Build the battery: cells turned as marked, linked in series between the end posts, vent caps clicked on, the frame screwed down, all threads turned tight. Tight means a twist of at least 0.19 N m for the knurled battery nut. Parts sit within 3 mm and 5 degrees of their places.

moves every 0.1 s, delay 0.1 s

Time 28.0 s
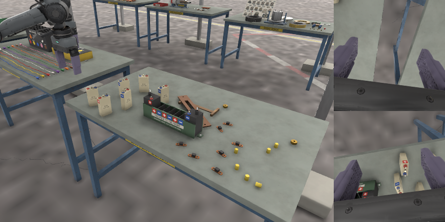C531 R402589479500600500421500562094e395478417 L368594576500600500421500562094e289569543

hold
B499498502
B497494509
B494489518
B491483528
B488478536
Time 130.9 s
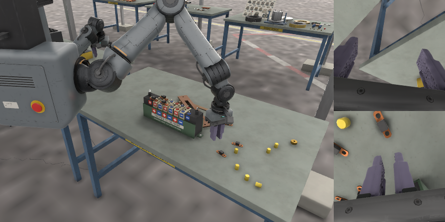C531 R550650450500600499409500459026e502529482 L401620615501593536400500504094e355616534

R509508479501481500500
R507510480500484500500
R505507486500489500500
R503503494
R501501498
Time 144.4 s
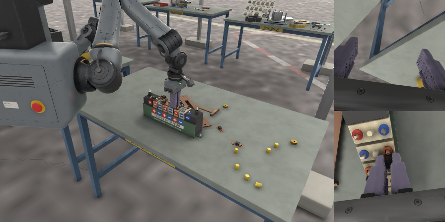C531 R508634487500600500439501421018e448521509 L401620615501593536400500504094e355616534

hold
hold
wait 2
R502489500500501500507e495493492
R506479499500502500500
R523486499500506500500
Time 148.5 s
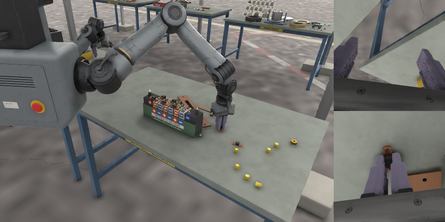C531 R561661484500600500405500468012e502541496 L401620615501593536400500504094e355616534

R488469503500494500500
R479464504500489500500
R473462504500486500500
R470462505499485501500
R468464505499484501500
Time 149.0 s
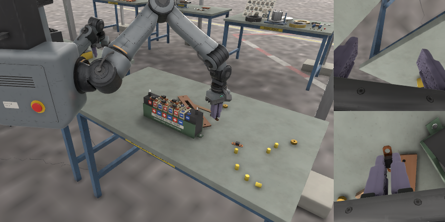C531 R551642485501600500412501452012e486528501 L401620615501593536400500504094e355616534

R466467505500483501500
R460475506500483501500e457483506
R456484508500484500500e456487508
R456493507500486500500e458493510
R460499506500488501500e464497509
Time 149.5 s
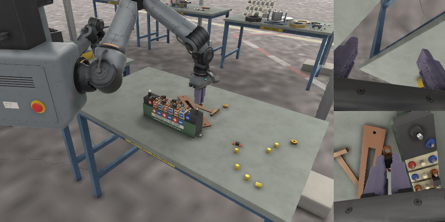C531 R530628489501600500431501428012e462520505 L401620615501593536400500504094e355616534

R470503505500493501500e475500506
R482504503500497501500e486501504
R492503501e495501502
Re499500501
hold
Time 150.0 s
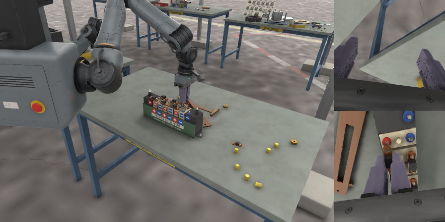C531 R518630491500600500438500421012e454521507 L401620615501593536400500504094e355616534

hold
hold
R502501499
R503502498
R504502497
R503502497500500499500
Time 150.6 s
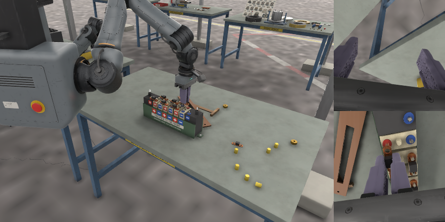C531 R519630490499600500438500421012e456521507 L401620615501593536400500504094e355616534

R502503499
R500504500
R500505500
R500505500
R500505500
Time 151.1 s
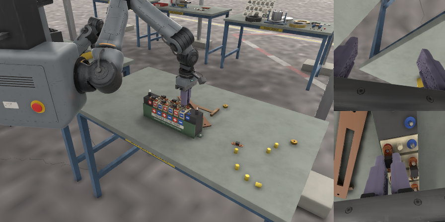C531 R520633490500600500438501421012e457522508 L401620615501593536400500504094e355616534

R500504500500500500510
R500503500500500500507
hold
hold
hold
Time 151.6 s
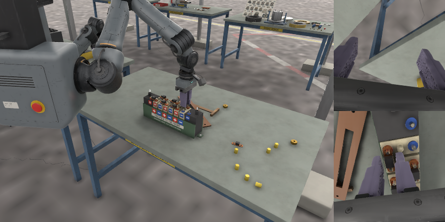C531 R520634490500600500438500421022e458523509 L401620615501593536400500504094e355616534

hold
hold
hold
R501488499500500500507
R505478497
R519480489500498500500
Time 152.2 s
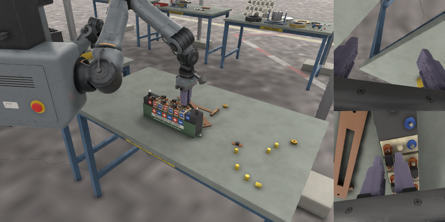C531 R520629489500600501438501421021e456521507 L401620615501593536400500504094e355616534

R533487479500497500500e529495486
R541494473499496500500e540499485
R544501472499495500500e545505485
R543510473500495500500
R540518474500495500500
